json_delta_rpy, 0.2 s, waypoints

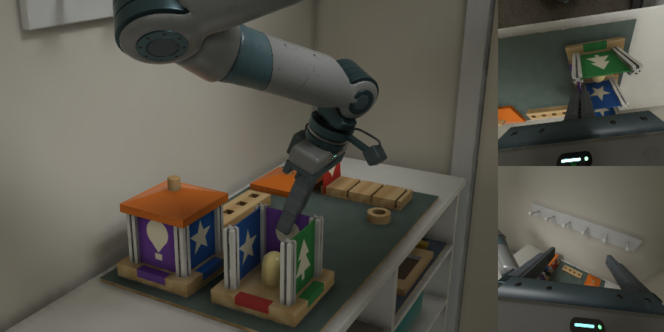R 550 -36 623, 65 57 -50, 66 -75 0, 128. L 466 246 113, 35 15 -93, -39 92 0, 2. Camera -307 895 577, 76 -56 -34, -60 -80 -1

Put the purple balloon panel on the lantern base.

{"right": {"position": {"x": -0.4, "y": 0.0, "z": 0.3}, "rotation": {"roll": 0.0, "pitch": -0.1, "yaw": 0.0}}, "left": {"position": {"x": -0.4, "y": 0.2, "z": 0.0}, "rotation": {"roll": 0.0, "pitch": 0.1, "yaw": 0.0}, "grip": 0.23}}
